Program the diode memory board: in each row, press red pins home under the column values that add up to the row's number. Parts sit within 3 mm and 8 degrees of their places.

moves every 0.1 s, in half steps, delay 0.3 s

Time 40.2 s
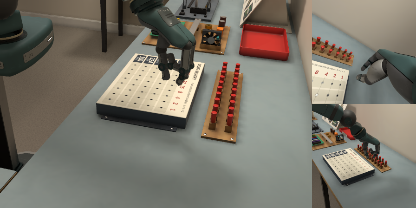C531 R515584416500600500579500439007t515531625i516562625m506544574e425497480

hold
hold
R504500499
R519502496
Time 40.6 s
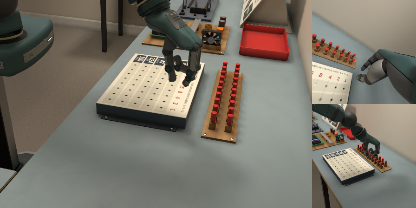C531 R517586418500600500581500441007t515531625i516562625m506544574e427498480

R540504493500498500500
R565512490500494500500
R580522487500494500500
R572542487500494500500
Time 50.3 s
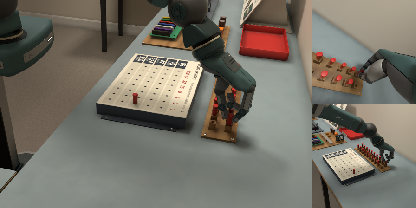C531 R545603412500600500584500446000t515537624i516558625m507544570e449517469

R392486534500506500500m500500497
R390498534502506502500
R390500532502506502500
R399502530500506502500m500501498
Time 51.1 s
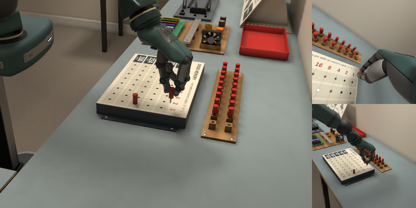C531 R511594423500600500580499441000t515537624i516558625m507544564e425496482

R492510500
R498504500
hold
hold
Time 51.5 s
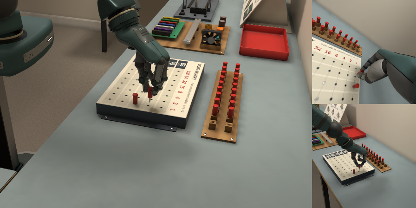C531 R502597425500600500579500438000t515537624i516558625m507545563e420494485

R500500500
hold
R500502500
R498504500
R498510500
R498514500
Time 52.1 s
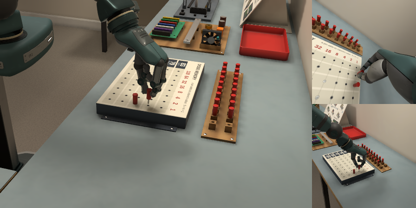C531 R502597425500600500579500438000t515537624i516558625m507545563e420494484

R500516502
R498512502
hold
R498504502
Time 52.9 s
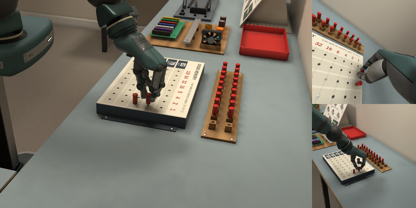C531 R502600425500600500579500438000t515537624i516558625m507545563e421494483

R500512502t503522492i504477490
R498518500t503522491
R498522500
Ri502477489
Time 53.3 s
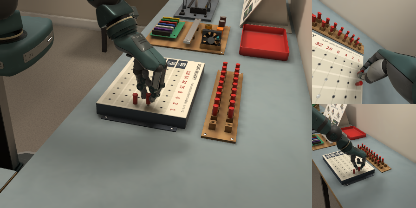C531 R502601426500600500579500438000t515538624i516557625m507545563e421494484

R500514502
R500514502t504522491
hold
R500512502t503517493i500482492
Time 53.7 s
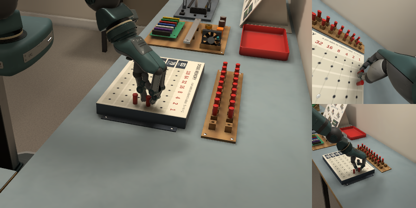C531 R502602425500600500579499438000t515538624i519557625m507545563e422495483

R500510502t501506498i500494498
R500506500t500499500i501501500
R498502500t500498500i502503500
R500496500i501502500
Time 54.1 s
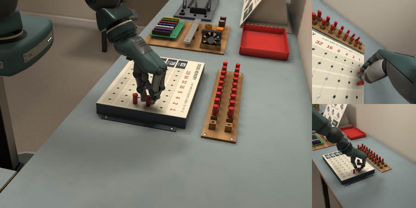C531 R502602426500600500579499438000t515537624i516556625m507545563e422495483

R500480500
R506466499i501500500
R538464495500496500500i501499500
R573470492500492500500t501499500i500499500m500500501
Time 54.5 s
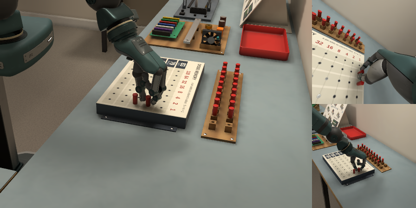C531 R502602426500600500579500438003t514534624i518560625m507545563e422495483

R600484490500490500500i498501500m500499505
R610494490500490500500t500498500m500498507
R612502489500490500500i497502500m499499507
R606510490498490500500m499500506
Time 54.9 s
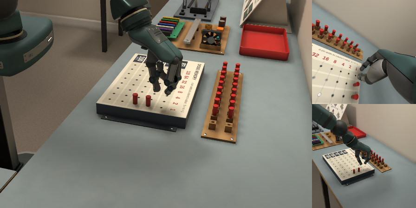C531 R511595424500600500581501441003t515534624i519559625m507545563e424496483

R581524493498494498500m500501504
R553538498498496498500m500500502
R527540499m500500502
R508532500m500500501
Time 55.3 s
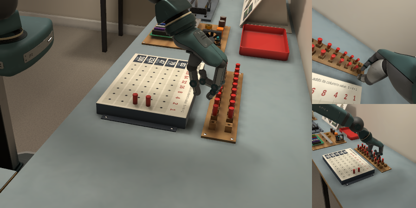C531 R533596422499600500585501447005t515532624i516561625m506543572e438504477

R500516500
R500506502
hold
R500500500
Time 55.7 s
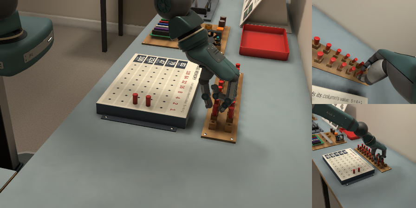C531 R538603421500600500586500448005t515533624i516561625m506543574e444510474

Rt500503501i500496501
hold
Rt500504500i500495500
Rt501506500i501495500
Rt501505499i501493498
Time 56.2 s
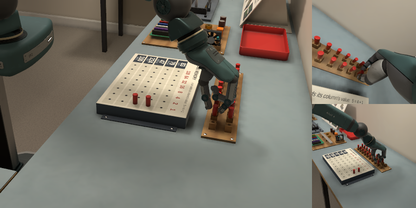C531 R538604422500600500586500448004t515533624i516561626m506543574e445510474

Rt501510496i502488495m500500497
Rt501515494i503482493
Rt501516494i503483493m500500497
R500496500m500500497
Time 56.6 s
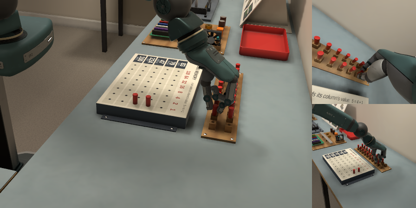C531 R538604421500600500586500448000t515535625i516558627m506543574e445510474

R498478502m500500497
R492458500m500500497
R459452502500504500500m500500497
R426462504500508500500
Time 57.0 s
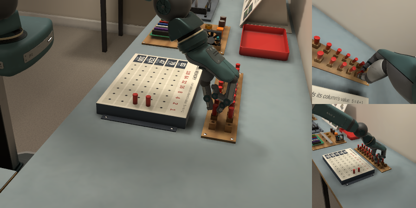C531 R538604421500600500586500448000t515536624i516556626m506544570e445510474

R405478506502508500500i503484494m500500497
R403494506500508502500
R412504504500508502500t502516495m500500497
R428508503502508500500
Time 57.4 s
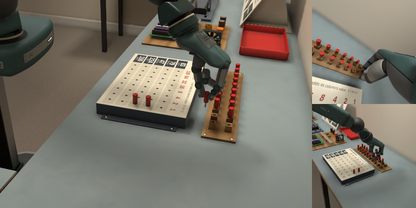C531 R531595422501600500584499446000t515536624i516556626m507544567e437504477

R453512501
R474518499500502502500m500501499
hold
R496506499
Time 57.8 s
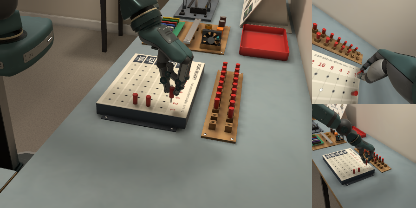C531 R513595423501600500581499441000t515536624i517556626m507544564e426497482

hold
hold
R498502500
R498504500
R498510500
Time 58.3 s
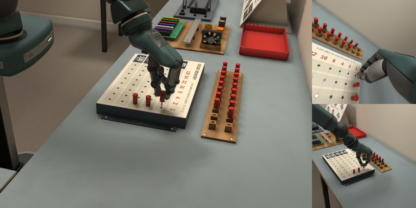C531 R509598423500600500580500441000t515536624i517556626m507545563e425496482

R500516500
R500514500
R500510500t503515494
hold
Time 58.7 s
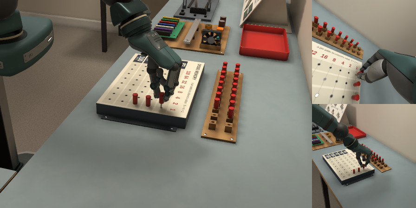C531 R509599423500600500580500441000t515536624i517556626m507545563e425496481

hold
hold
R500506502t503518494i503481492
R500512502t504523491i504476489
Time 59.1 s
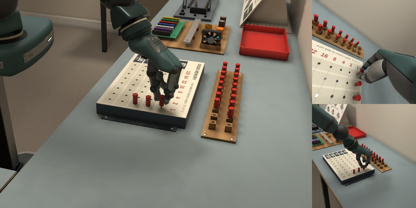C531 R509600423500600500580500440000t515536624i517556626m507545563e426497481

R498518500i502475488
R498524500i501475488
Rt505523490i504476488
R500518502
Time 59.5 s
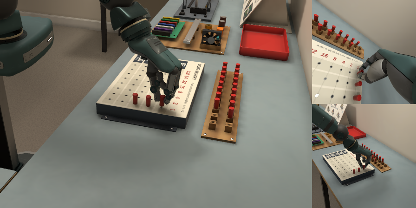C531 R509601423500600499580499440000t515537624i518556626m507545563e426497481

Ri504476489
Ri505477489
Rt503518494i503482493
R500508500t501506498i501494498
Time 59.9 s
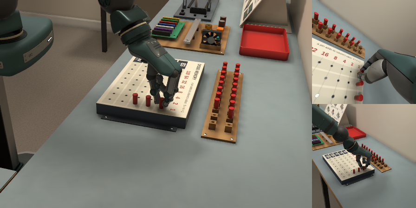C531 R509602423500600499580499441000t516536624i516556625m507545563e427498480

R500504500t500499500i500501500
R500502500t500497500i500503500
R500496498t500497500
R500480498
R506464499
R537464497500498500500
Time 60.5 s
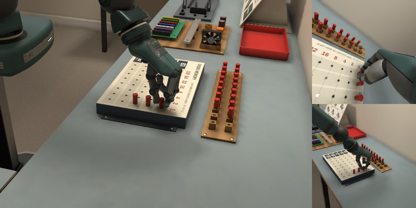C531 R509602423500600500580500441003t516534624i516558626m507545563e427498480

R574472494500494500500t500501500i499502500m500500502
R602486489500490500500m500499507
R612496489500490500500t499500500m500499505
R614502491500490500500i500501500m500498505
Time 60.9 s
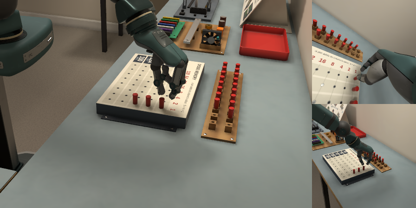C531 R514596423500600500581500441005t516532624i516559626m507545563e426497481

R607508492500492498500m500498504
R583524493498494498500
R554538496m500500502
R527540499500498498500m500501502
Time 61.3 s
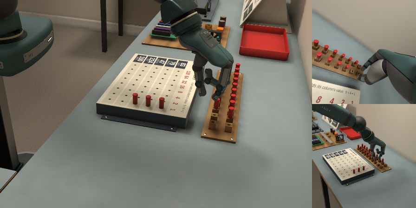C531 R537595420499600500585501447005t515533624i515561626m507543569e440506476

R510532502
R502518502
R500506500m499501501
hold
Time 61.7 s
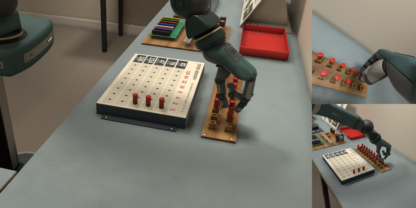C531 R546602419500600500586501449005t515533624i516561626m507542573e449515472

hold
Rt500504500i500494500
hold
Ri501494500
Ri501496499
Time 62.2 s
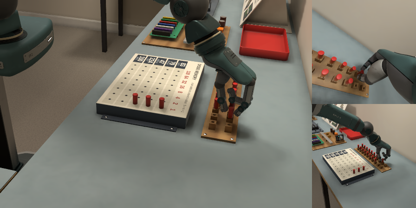C531 R547604419500600500586500449005t515533624i516561626m506543574e450516472

Rt501507497i502490496m500500498
Rt502513495i503485494m501500497
R498488502t502515495i502485494
R498466502t502515495m500500497
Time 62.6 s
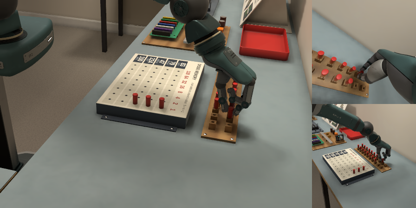C531 R547604419500600500586500449001t515534624i516557626m506543574e450516472

R478454506500500500500m500500497
R444458516500502500500m500500497
R414470524500504500500m500500497
R399484530500504500500
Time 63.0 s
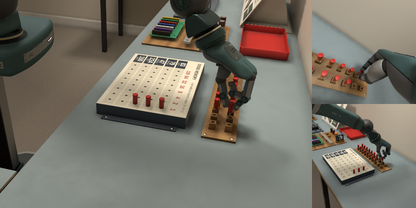C531 R546599420500600500586500449000t515536624i516556625m506544570e449515472

R393496528500506502500m500500497
R391500528502506502500
R395500529502506502500m500500497
R397500529500506500500
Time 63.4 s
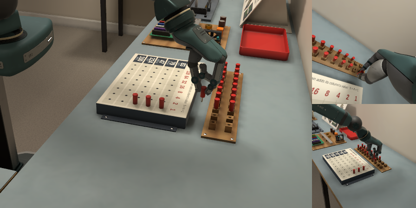C531 R529594425501600499585499447000t515536624i516556625m506544567e437503478

R408502525500506500500
R421506520502506502500m500501499
R444512514502506502500
R466516508
